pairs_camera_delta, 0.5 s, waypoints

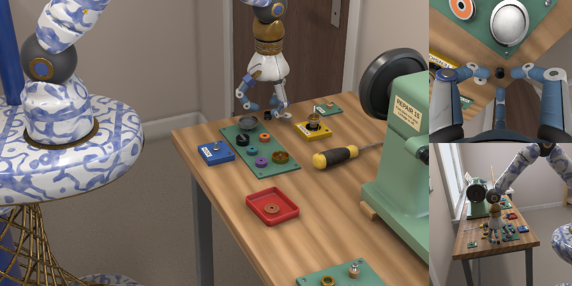R 122 -74 1470, 3 85 53, -48 -45 75, 39, tips 0 -28 132, 24 13 133, -24 14 133. Base. Camera 738, -3 -85 -53

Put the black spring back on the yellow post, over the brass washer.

position x=+0 y=+9 z=+5 rotation rx=+0.0 ry=+0.0 rz=-0.1 grip=-11 thumb thumb_x=+0 thumb_y=+6 thumb_z=+0 index index_x=-4 index_y=-2 index_z=+0 middle middle_x=+5 middle_y=-3 middle_z=+0 | base forward=+0 left=+0 turn_left=+0.0
